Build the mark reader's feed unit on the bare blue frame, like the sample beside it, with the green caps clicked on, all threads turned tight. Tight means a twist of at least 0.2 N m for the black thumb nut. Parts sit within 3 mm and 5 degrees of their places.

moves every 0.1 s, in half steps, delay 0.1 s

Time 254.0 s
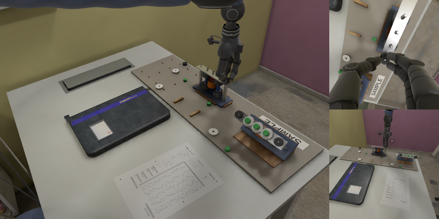C540 R546639459502600502573497568012t500482676i515516677m485518678e512521359

R496498503501590498500e500502513
R497498501500564500500
R497496501500526500500
hold
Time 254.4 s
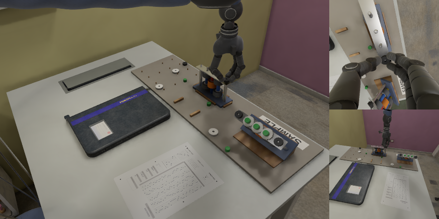C540 R546639459503600501598497519012t500482676i515516677m485518678e512521360

R496498498
Rt500508497
R498496499t500504499i500498499m500497499
R498494499t500499500i500501500m500501500
R496492498500472500500t500498500i500502500m500502500
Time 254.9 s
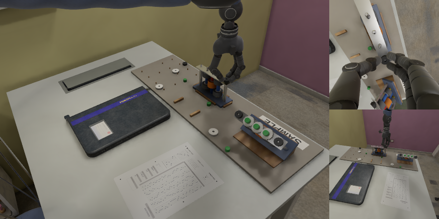C540 R546639459503600501598497519014t500481677i515516677m485518678e512521360

R497490496500434500500t500497500i500503500m500503500
R500490496500414500500i500503500m500503500
R500492496500408500500t500498500
R500494496500408500500i500502500
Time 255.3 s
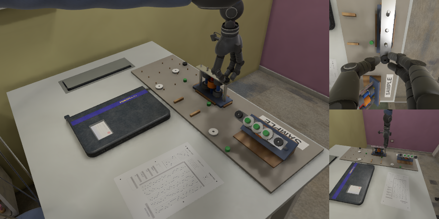C540 R546638459502600502570497571020t500478677i515519677m485521678e512521358

R499496497500408500500t500499500i500502500e501494507
R501496498500408500500t500499500
R500496500500408500500t500499500
R499498497500408500500t500499500i500501501
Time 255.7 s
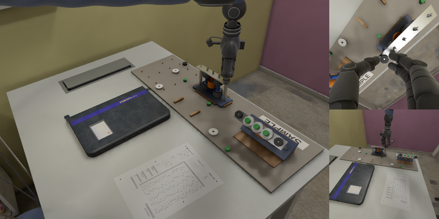C540 R546638459500600503507497600022t500477676i515521677m485522678e512520358

R501496498500410500500
R501496498500408500500
R500496500500406500500e501496521
R499496502501408498500
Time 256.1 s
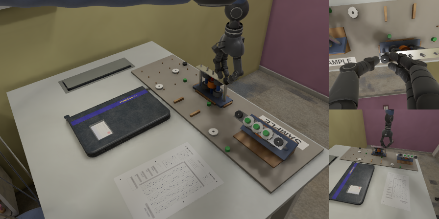C540 R547638459498600503440496580023t500477676i515522678m485522678e512519359

R499494502501408498500
R498496499498408499500
R497496501498408499500
R496496503500408500500
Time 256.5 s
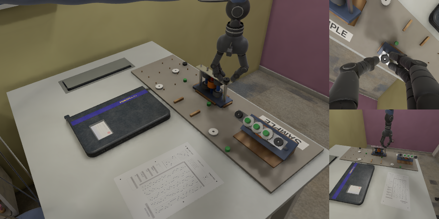C540 R547638459497600501402497522023t500477676i515522678m485522678e512519362

R497496501500408500500e500494520
R497496501500410500500
R496494503501408498500
R496496500499404497500
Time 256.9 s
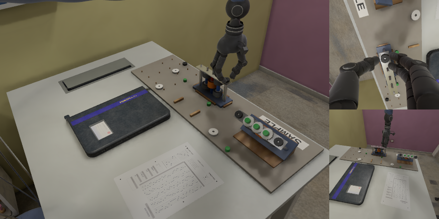C540 R547638460497600499412497452023t500477676i515522678m485522678e512518364

R496498500498404499500
R496498500500404500500e502494519
R496496500500404500500
R494494499500404500500
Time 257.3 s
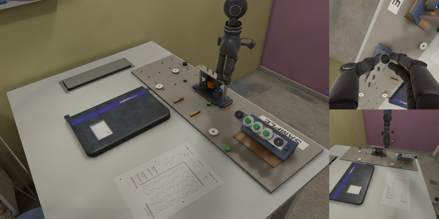C540 R547638460499600498467498406023t500477676i515522678m485522678e512516366

R494496499500404500500
R495496497500404500500
R495496497500404500500
R496496498500404500500e502492505
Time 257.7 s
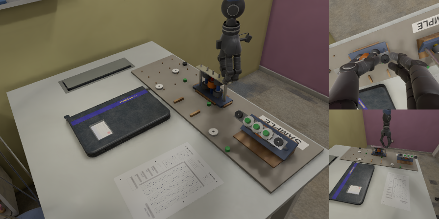C540 R546638460501600498540497408023t500477676i515522678m485522678e512516365

R495500497500406500500
R495502497501412498500
R497502496500444500500
hold
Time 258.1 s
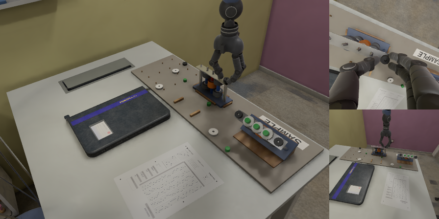C540 R546639460503600499585497447023t500477676i515522678m485522678e512515364

R496496498500498500500
R496496498
Rt500504500i500495500m500496500
Rt500505500i500494500m500495500
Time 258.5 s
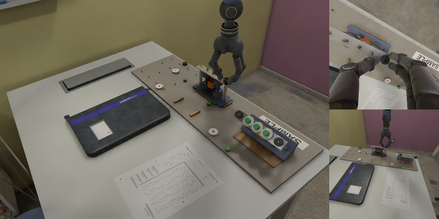C540 R546639460502600499585497448022t500477676i515521678m485522678e512515364

Rm500495500
Rt500505500i500494500m500495500
Rt500502499i500498499m500498499
Rt500505498i500495498m500496498
Rt500508496i500493497m500493497
Rt500509496i500492497
R496494498500508500500t500509496m500492497
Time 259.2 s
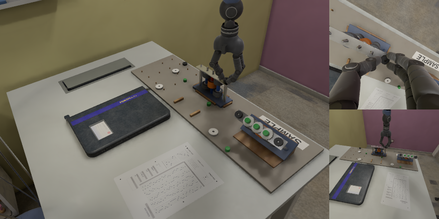C540 R546639460502600499585497448013t500482676i515516678m485518678e512515364

R498494499500542500500t500509497
R499496502501578498500
R499496502501592498500m500493498
R500496500500596500500e499504517
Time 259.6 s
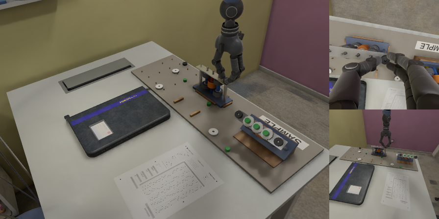C540 R546639460502600498550497414012t500482676i515516678m485517678e512516365

R500496500500598500500
R498496499500596500500
R499496497500596500500
R499496497501596498500e500502509
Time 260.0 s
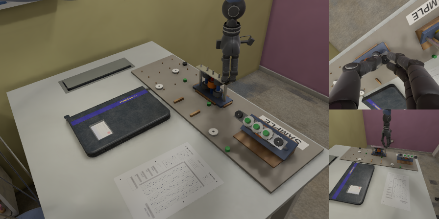C540 R547639460499600497478497402012t500482676i515516678m485517678e512517366

R499498497501596498500
R497496496502596501500
R497496496502596501500
R497498496500594500500
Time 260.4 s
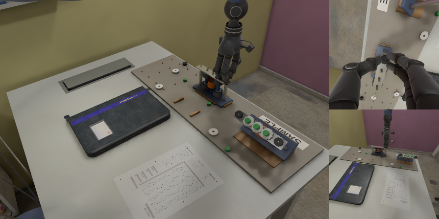C540 R547639460498600499418498443012t500482676i515516678m485517678e512518365

R496496498500592500500
R496496498500592500500e499500502
R496496498502594501500
R495496497502592501500
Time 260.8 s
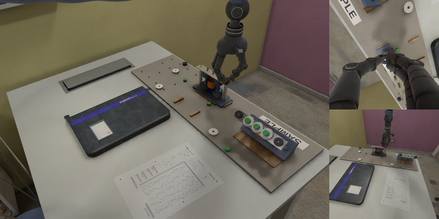C540 R547639459497600501401497510012t500482676i515516678m485517678e512519363

R495496497500592500500
R495496497500592500500
R495498497500592500500
R494498499502592501500
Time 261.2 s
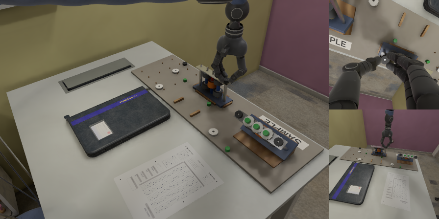C540 R547639459498600502432497573012t500482676i515515678m485516678e512520360

R494496499503592499500e503502499
R494498499501592498500
R494498499500592500500
R496498500502592501500
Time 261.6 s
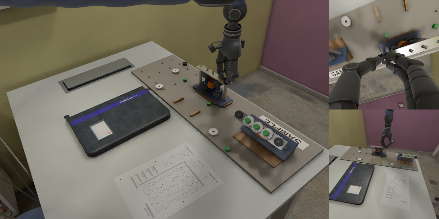C540 R546639459500600503495497600012t500482676i515515678m485516678e512520358

R496498500502592501500
R494498499500592500500
R495498502500592500500e499500511
R495498502500592500500
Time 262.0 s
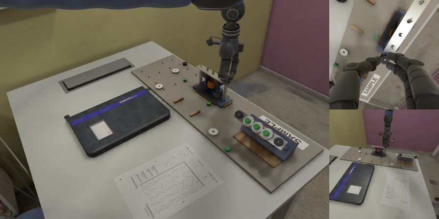C540 R546639459502600502561497579012t500482676i515515678m485516678e512521359

R495498502501592498500
R495498502501592498500
R496498500502576501500
R496498500502542501500
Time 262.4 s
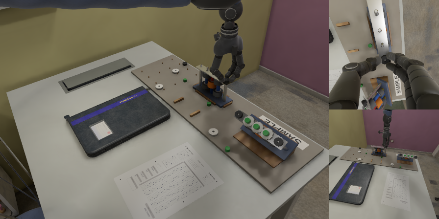C540 R546639459503600501597497524011t500482676i515515678m485517678e512522359

hold
hold
R496496498t500508497i500495498m500495498
R496494498500492500500t500503499i500498499m500498499
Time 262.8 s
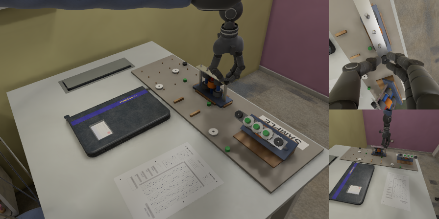C540 R546639459503600501598497519012t500482676i515515678m485517678e512522359

R496492498500458500500t500499500i500501500m500501500
R499488497500424500500t500498500i500502500m500502500e501494503
R499490497500410500500t500496500i500503500m500503500e502492505
R499492497500410500500t500496500i500504500m500504500
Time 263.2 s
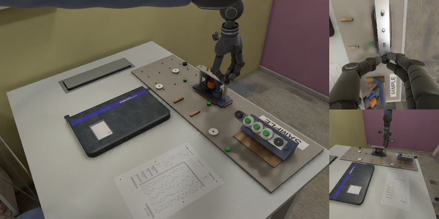C540 R546638459502600502578497562015t500480676i515517678m485519678e512520359

R500496496500410500500i500504500
R502496496500410500500t500498500i500503500
R501496498500412500500i500502500
R499496497500410500500
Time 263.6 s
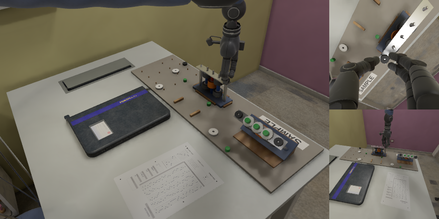C540 R546637459500600503521497598022t500477676i515521678m485521678e512520358

R499496497501410498500
R501496498501410498500e501496512
R500496500498410499500
R499494502498410499500
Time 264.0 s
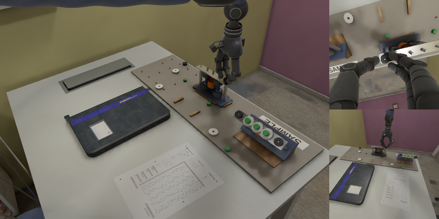C540 R547637459499600503453497588022t500477676i515522678m485522678e512520359

R500498500500410500500
R499496502500408500500
R499496502500406500500e502496525
R497496501500406500500
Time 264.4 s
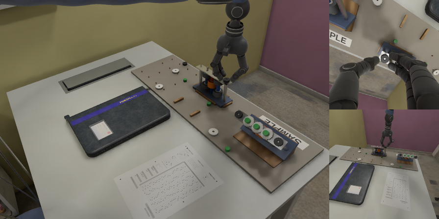C540 R547638459497600501407497536022t500477676i515522678m485522678e512519361

R497494501500406500500
R497496501499406497500
R497496501499408497500
R496496500500408500500
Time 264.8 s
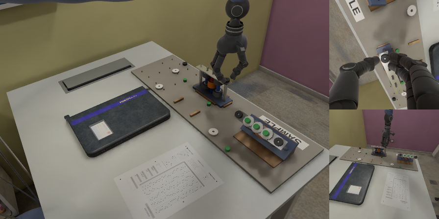C540 R547638460498600499406498465022t500477676i515522678m485522678e512519364

R496496500500406500500e502494519
R495496502500406500500
R495496502500406500500
R496498500498406499500
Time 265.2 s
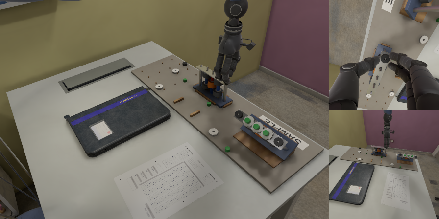C540 R547638460499600498453498412022t500477676i515522678m485522678e512517365

R496496500498404499500
R494496499500404500500e502496510
R495500497500404500500
R495502496500416500500
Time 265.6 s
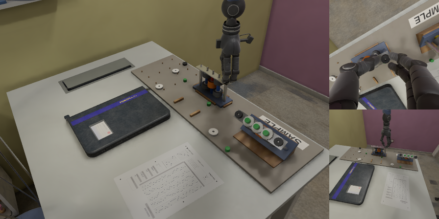C540 R546638460501600497525497403022t500477676i515522678m485522678e512516366

R496500498500452500500
hold
R497496501500498500500
hold
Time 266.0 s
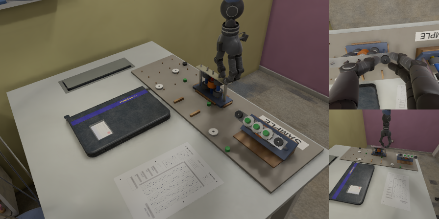C540 R546639460501600497545497411022t500477676i515522678m485522678e512516366

R496496498
Rt500504500i500495500m500496500
hold
Rt500504500i500495500m500496500
Rt500504500i500495500m500495500
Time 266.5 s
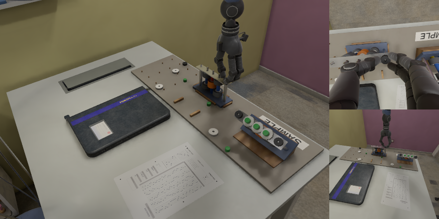C540 R546639460501600497545497411016t500480676i515518678m485519678e512516366

Rt500504500i500499500m500501500
Rt500502499i500497499m500498499
Rt500505498i500495498m500496498
Rt500508496i500491496m500492497
R498496499501508498500t500505498i500494498m500495499
R498496499501544498500t500505498i500494498m500495499
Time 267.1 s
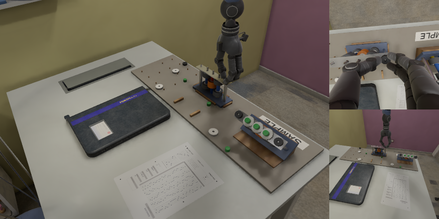C540 R546639460502600497544497410012t500482676i515517678m485517677e512517365

R498496499502578501500t500505498e501504512
R499498497502594501500t500503499i500497499m500497499
R501498498500598500500
R499498497500598500500
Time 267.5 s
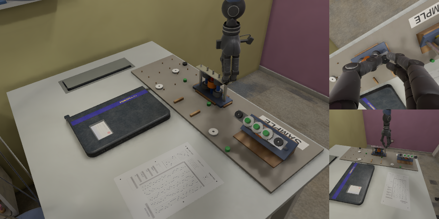C540 R547638460500600498487498401010t500483676i515515678m485516678e512517366

R499498497500596500500e500504509
R499498497500594500500
R497498496500594500500
R497498496500592500500
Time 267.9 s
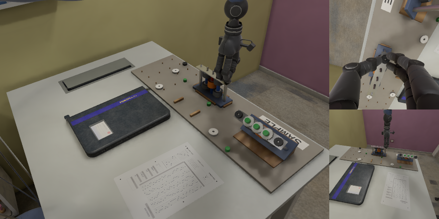C540 R547638460498600498424497436010t500483676i515515677m485517678e512518365

R497498496500592500500
R497498496501594498500e501506498
R495498496503594499500
R495498496502594501500
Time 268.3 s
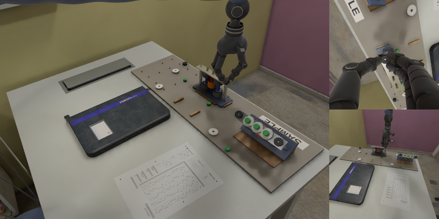C540 R547638459498600500400498502010t500483676i515515677m485516677e512519362

R497498496502594501500
R495500497500594500500e500502500
R495500497500594500500i500499500
R494498499500592500500
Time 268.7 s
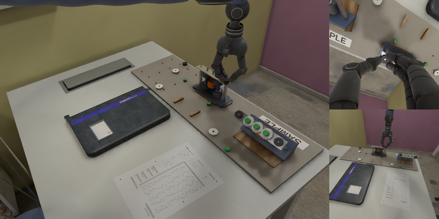C540 R547638459498600502426497567010t500482676i515514677m485515677e512520360

R495500497502590501500
R495500497502590501500
R494500499500590500500
R494500499500590500500e501502507
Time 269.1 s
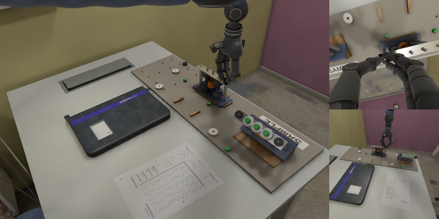C540 R546638459500600503487497599010t500482676i515514677m485515677e512521358

R494500499501588498500
R494500499501590498500
R494500499500590500500
R495500502502590501500
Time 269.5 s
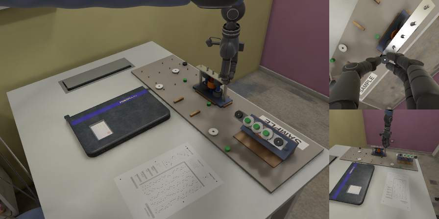C540 R546638459502600503553497585010t500483676i515514677m485516677e512521358

R495500502502590501500
R496500500500592500500e501502516
R497502501500582500500i500501501m500496499
R498500499500546500500
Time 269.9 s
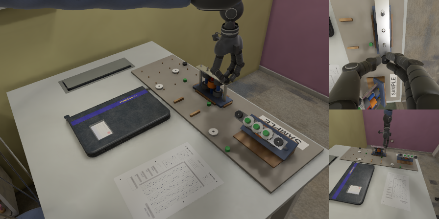C540 R545638460503600501595497532010t500483676i515512677m485518678e512522360

R497500496500514500500
hold
hold
Rt500502499i500501500m500496499
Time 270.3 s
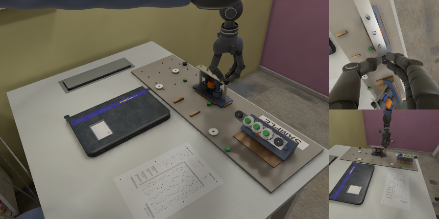C540 R546638460503600501598497519010t500483675i515513677m485518678e512522360

R497494496t500501500i500501500m500499500
R497478496t500499500m500501500
R496462500498496499500t500497500i500502500m500503500
R485456524500476500500t500492500i500509500m500508500
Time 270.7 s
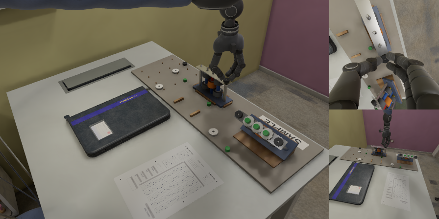C540 R545634460503600501598497520011t500483675i515514677m485518678e512521359

R473462549500454500500t500492501i500510501m500506500
R467474571498438499500
R465486581498428499500t500497501m500502500
R462492582500426500500i500502500e495498573
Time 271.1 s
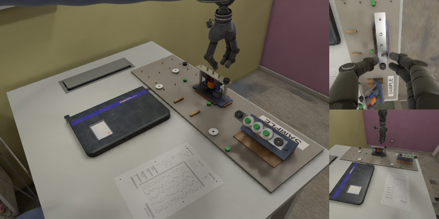C540 R539629474503600502580497560026t500475676i515523678m485524678e512521370

R460492581500426500500t500499500
R462494577500426500500
R461502579500426500500
R463510580501428498500e486492586
